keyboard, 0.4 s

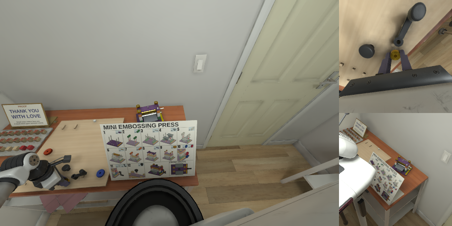R -503 626 148, 0 100 0, 81 0 -59, 25. Base. Head -15 46. Camera 652, 0 72 70, 100 0 0

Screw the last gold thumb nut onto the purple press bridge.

> a9 r64 w15 q3 x10
